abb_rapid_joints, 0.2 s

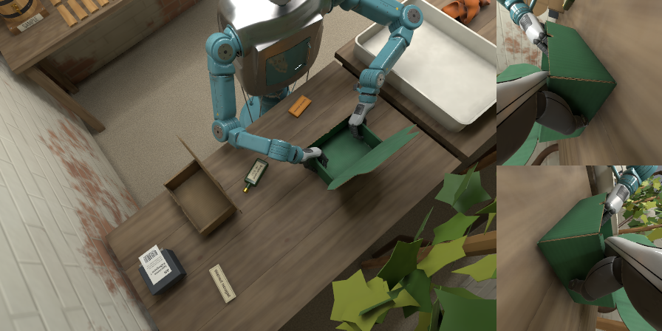R joints 42 23 -23 101 60 -74 -74, 573 -121 817, 53 9 -84, -9 99 5, 4, tips 15 39 123, 20 56 124, 4 58 123. L joints 68 49 -78 118 34 -44 -4, 534 116 802, 54 9 -84, -27 96 -7, 3, tips 11 -38 123, 22 -54 124, 4 -57 124. Torso joints 212. Base. Camera 855 -440 1927, -36 8 -93, 48 87 -11
T_ROB_R: MoveAbsJ [42.0,23.5,-23.1,100.6,60.4,-74.1,-74.1], vmax, fine, tool0;
T_ROB_R: g_MoveTo 3.6;
T_ROB_R: Set_thumb [14.8,38.7,122.6];
T_ROB_R: Set_index [19.5,56.3,123.9];
T_ROB_R: Set_middle [3.8,58.2,123.4];
T_ROB_L: MoveAbsJ [68.2,48.7,-77.8,117.5,34.4,-43.7,-4.5], vmax, fine, tool0;
T_ROB_L: g_MoveTo 2.8;
T_ROB_L: Set_thumb [10.6,-37.8,123.3];
T_ROB_L: Set_index [21.6,-54.2,124.1];
T_ROB_L: Set_middle [4.5,-57.1,124.2];
Set_torso [211.6];
Set_base [0.0,0.0,0.0];

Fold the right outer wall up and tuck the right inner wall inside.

T_ROB_R: MoveAbsJ [41.7,23.3,-23.3,99.8,60.2,-73.3,-74.8], vmax, fine, tool0;
T_ROB_R: g_MoveTo 0.0;
T_ROB_R: Set_thumb [18.4,63.2,111.6];
T_ROB_R: Set_index [20.1,42.3,117.4];
T_ROB_R: Set_middle [4.5,48.4,118.5];
T_ROB_L: MoveAbsJ [67.0,48.5,-78.2,116.9,32.4,-43.3,-4.3], vmax, fine, tool0;
T_ROB_L: g_MoveTo 0.0;
T_ROB_L: Set_thumb [19.5,-71.7,105.6];
T_ROB_L: Set_index [19.5,-33.4,113.8];
T_ROB_L: Set_middle [4.8,-45.9,118.5];
Set_base [0.1,0.0,0.0];
